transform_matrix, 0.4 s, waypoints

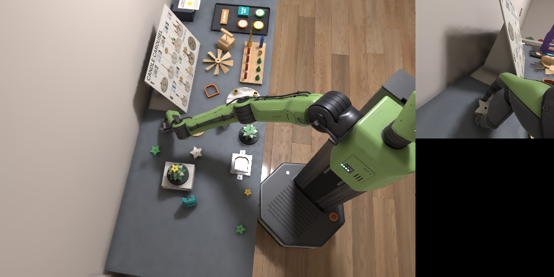R 376 -702 815, 33 -26 -91, -62 -78 0, 22, tips 15 21 124, 15 73 126, 6 43 74, -10 40 67. Base. Camera 590 -77 2164, -22 -30 -93, -75 66 -4
matrix: 0.710 -0.622 0.330 0.376 -0.563 -0.783 -0.265 -0.702 0.423 0.002 -0.906 0.815; gripper: 0.022; thumb: 0.015 0.021 0.124; index: 0.015 0.073 0.126; middle: 0.006 0.043 0.074; ring: -0.010 0.040 0.067
base: 0.000 0.000 0.000

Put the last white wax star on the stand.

matrix: 0.709 -0.623 0.330 0.376 -0.564 -0.782 -0.264 -0.702 0.423 0.001 -0.906 0.815; gripper: 0.013; thumb: 0.016 0.027 0.124; index: 0.015 0.065 0.125
